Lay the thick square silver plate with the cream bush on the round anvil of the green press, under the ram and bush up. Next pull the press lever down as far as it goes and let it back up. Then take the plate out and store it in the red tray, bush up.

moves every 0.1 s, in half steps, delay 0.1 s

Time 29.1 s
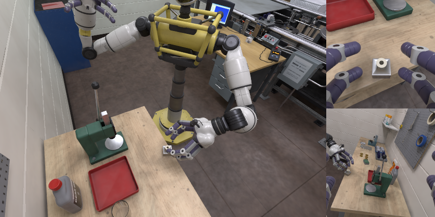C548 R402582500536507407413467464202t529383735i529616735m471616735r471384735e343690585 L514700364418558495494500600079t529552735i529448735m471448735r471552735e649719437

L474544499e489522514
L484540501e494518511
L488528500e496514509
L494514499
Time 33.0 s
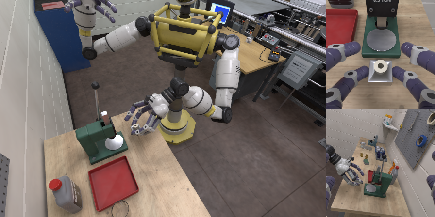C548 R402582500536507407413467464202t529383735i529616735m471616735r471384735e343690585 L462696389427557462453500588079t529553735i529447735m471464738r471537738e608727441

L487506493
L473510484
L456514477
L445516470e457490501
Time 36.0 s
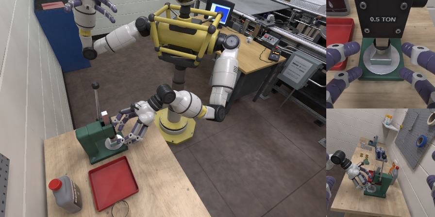C548 R402582500536507407413467464202t529383735i529616735m471616735r471384735e343691585 L445700380427556461454500589081t529553735i529446735m471446735r471554735e596724441

L537418520e495462473
L518402514503500495500e473440464
L508396512506500493500e459424459
L497394516507500487500e442404456
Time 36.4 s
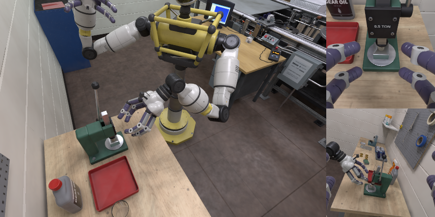C548 R402582500536507407413467464202t529383735i529616735m471616735r471384735e343691585 L455683385427556461453500588081t529553735i529447735m471447735r471553735e598718436

L488394520510500482500e425384456
L474400527513500474500e409366463
L467402530514500470500e399350473
L459404530515500468500e395340487
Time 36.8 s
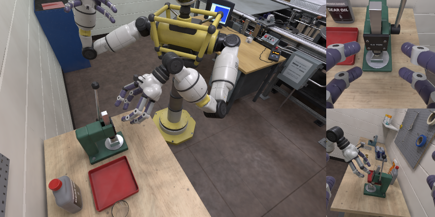C548 R402582500536507407413467464202t529383735i529616735m471616735r471384735e343690585 L453662390434567466454500589081t529553735i529447735m471447735r471553735e584696428

L454416525515500468500e400342502
L442426513514500472500e405350517
L435440499510500480500e421368525
L433458486505498487500e451384521
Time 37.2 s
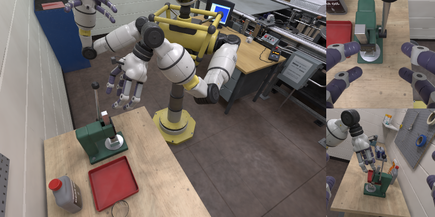C548 R402582500536507407413467464202t529383735i529616735m471616735r471384735e343690585 L444645395452584476454499589081t529553735i529447735m471447735r471553735e562662428

L437472477499498494500e479396512
L442480472496498499500e492412509
L447486471497498504500e494432511
L456488475497500505500e492452511
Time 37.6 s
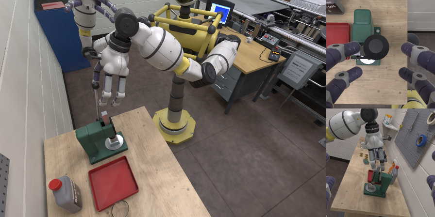C548 R402582500536507407413467464202t529383735i529616735m471616735r471384735e343690585 L430638391462590480454500589081t529553735i529447735m471447735r471553735e552635433

L469492481e490482508
L484494491e500504498
L493498494
hold
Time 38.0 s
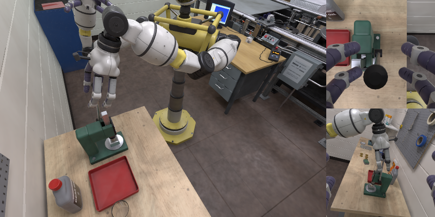C548 R402582500536507407413467464202t529383735i529616735m471616735r471384735e343690585 L423636387461590480454500589081t529553735i529447735m471447735r471553735e549625437

hold
L500500500
R500500500
Lt500487502
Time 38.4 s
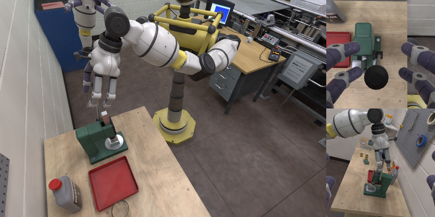C548 R402582500536507407413467464202t529383735i529616735m471616735r471384735e343690585 L423636387460589479454500589081t529553735i529447735m471447735r471553735e550627436

Lt500477497
Lt500470491
Lt500471489
Lt500476491
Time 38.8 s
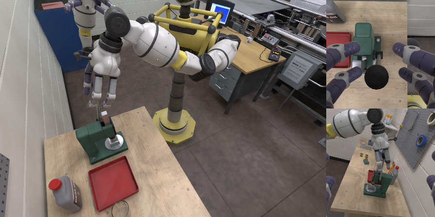C548 R402582500536507407413467464202t529383735i529616735m471616735r471384735e343691585 L423636387459589479454500589058t529530732i529447735m471447735r471553735e550627436

Lt500481493
Lt500482493
Lt500483493
Lt500484493
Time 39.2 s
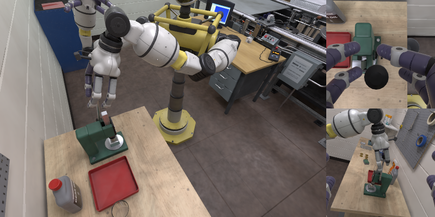C548 R402582500536507407413467464202t529383735i529616735m471616735r471384735e343691585 L423636387459589479454500589029t529502721i529447735m471447735r471553735e550627436

Lt500484493
Lt500485492
Lt500488494
Lt500494496
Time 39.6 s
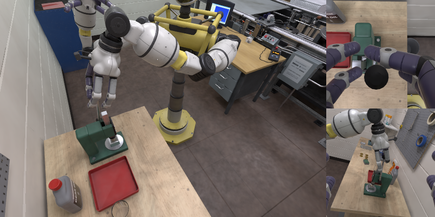C548 R402582500536507407413467464202t529383735i529616735m471616735r471384735e343691585 L423636387459589479454500589008t529480712i529447735m471447735r471553735e550627436

L505502503
L517502507t500499496
L528504514500500498500t500503499
L539506518502500498500t500504500
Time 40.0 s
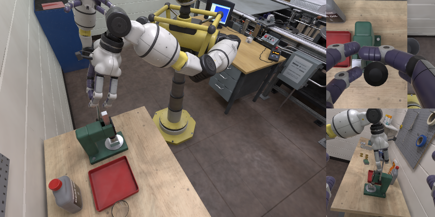C548 R402582500536507407413467464202t529383735i529616735m471616735r471384735e343691585 L424637388459589478454501589001t529474707i529447735m471447735r471553735e552629434

L550510524t500510503
L563518531505500497500t500510503e559514461
L570526537505502495500t500510503e581496455
L570534537506502493500t499505501e590482457
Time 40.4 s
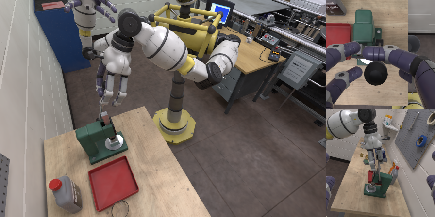C548 R402582500536507407413467464202t529383735i529616735m471616735r471384735e343691585 L435639393460589477453501588010t530483709i529447735m471447735r471553735e562635427

L568544536t499499497e587484463
L566548536509504494500t498493494e580504469
L565556534t498487490e560528475
L560564528509502494500t498483487e564520478
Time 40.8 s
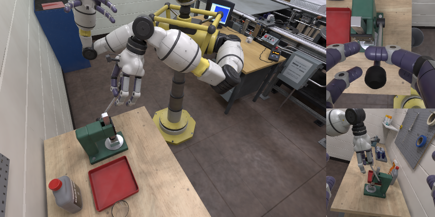C548 R402582500536507407413467464202t529383735i529616735m471616735r471384735e343691585 L449647401462590477453503588011t530483706i529447735m471447735r471553735e581634419

L553570521t499483486e559518481
L547572518509500496500t500489489
R500500500 L538570514509500496500t500499496
L527562509507502495500t501509504
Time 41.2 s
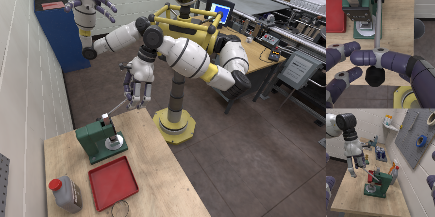C548 R402582500536507407413467464202t529383735i529616735m471616735r471384735e343691585 L460661407464591479453502588000t529463689i529447735m471447735r471553735e594639415

L519552506t501509504
L515548507505500497500t501509503
L511548504505500497500t500509503
R498500500 L507550504t500508503
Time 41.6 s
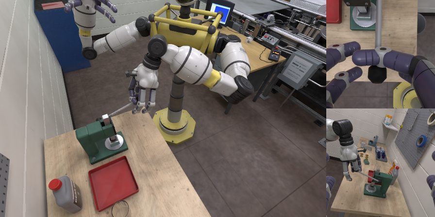C548 R402582500536507407413467464202t529383735i529616735m471616735r471384735e343691585 L465671408465592481454501589000t530469687i529447735m471447735r471553735e599645413

L504548503503500496500t499508503
L504542503503500496500t499508503
L502534502503500496500t499506501
Lt499503499
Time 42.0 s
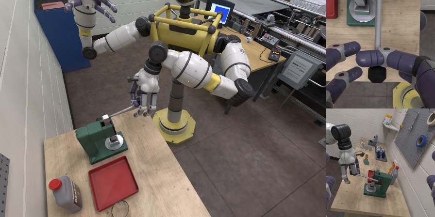C548 R402582500536507407413467464202t529383735i529616735m471616735r471384735e343690585 L466678409466592482454500589003t530475684i529447735m471447735r471553735e601649413

Lt500498495
Lt500494493
R500500498 Lt500491494
L506508491t500489497
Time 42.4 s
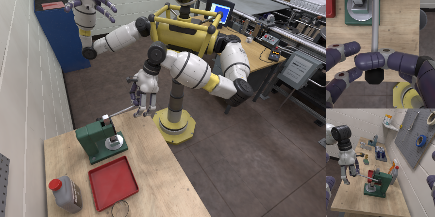C548 R402582500536507407413467464202t529383735i529616735m471616735r471384735e343690585 L465679410467593482454501589002t529475676i529447735m471447735r471553735e600650413

L502492488t501490502
R500500498 L495468487t501494508
L487444485501500504500t502501513
R500500502 L476424487t501510520
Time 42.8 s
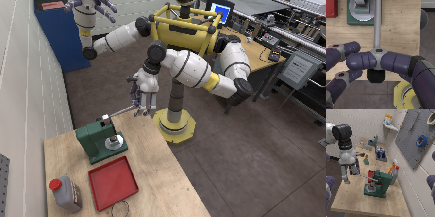C548 R402582499536507407413467464202t529383735i529616735m471616735r471384735e343690585 L465676409468593482454501589000t530463676i529447735m471447735r471553735e599647413

L467418483499498504500t499514518
L455416479497498504500t497512512
L448422475497500504500t497509503e447452518
L442430472497500505500t497505500
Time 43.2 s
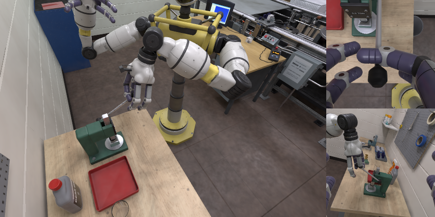C548 R402582500536507407413467464202t529383735i529616735m471616735r471384735e343690585 L458658405465592483454499589003t530475697i529447735m471447735r471553735e591636415

L435436466495498505500t499503499
L430446463493498505500t501499497
R498500502 L426454463493498507500t503494494
L430464463492498509500t503490491
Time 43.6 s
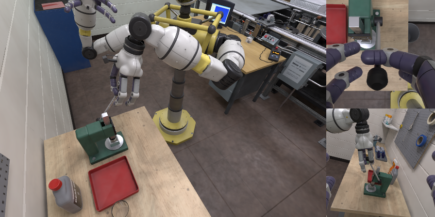C548 R402582500536507407413467464202t529383735i529616735m471616735r471384735e343690585 L444644398464592483455499589007t528480695i529447735m471447735r471553735e577625422

L437476467t502489489
L449484471493498507500t501491490
L452488474
L460492478t499502498
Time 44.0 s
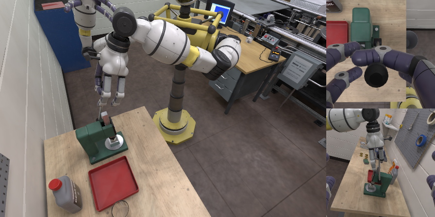C548 R402582500536507407413467464202t529383735i529616735m471616735r471384735e343690585 L430638391462591482455498589000t531468684i529447735m471447735r471553735e564617430

L467494481t498508503
L478494487493498505500t498508503
Lt498508503
Lt499500500
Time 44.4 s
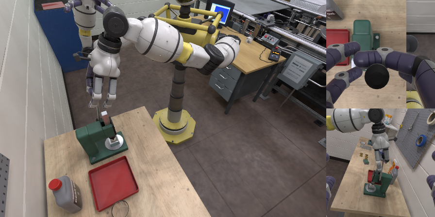C548 R402582500536507407413467464202t529383735i529616735m471616735r471384735e343690585 L423637387461590481454499589001t529473684i529447735m471447735r471553735e556614435

Lt501496500
Lt502490496
Lt502494499
Lt501512521i500515500m500515500r500485500
